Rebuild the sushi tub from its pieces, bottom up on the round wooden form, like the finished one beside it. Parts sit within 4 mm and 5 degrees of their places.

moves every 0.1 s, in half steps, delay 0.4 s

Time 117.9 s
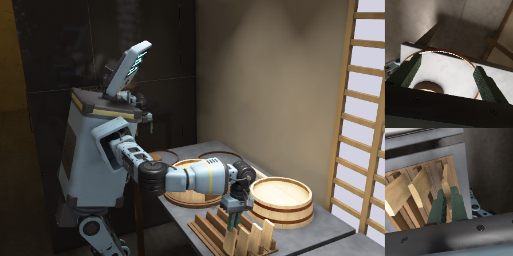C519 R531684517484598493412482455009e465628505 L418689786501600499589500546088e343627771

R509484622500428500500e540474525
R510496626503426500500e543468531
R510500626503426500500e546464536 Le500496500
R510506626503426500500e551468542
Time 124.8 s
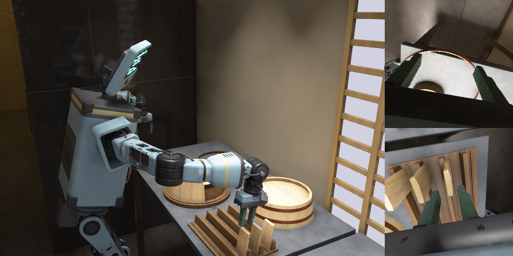C519 R544688525484598491414481453029e478624514 L418689786501600499589500546088e343627771

R497514500
R496528498
R494534497
R496530498500500500470
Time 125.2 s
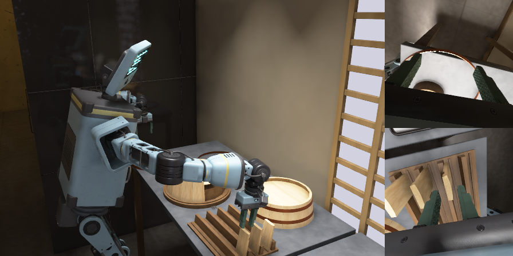C519 R545688524484598492412482455029e479624515 L418690786501600499589500546088e343627771

R497518500
hold
hold
hold
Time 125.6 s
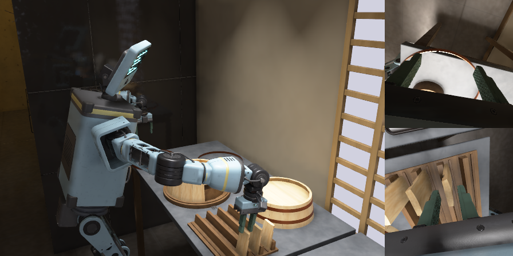C519 R544694523484598492412481455029e478625514 L418690786501600499589500546088e343627771

hold
R499496499
R500472500
R500440500
R500406500
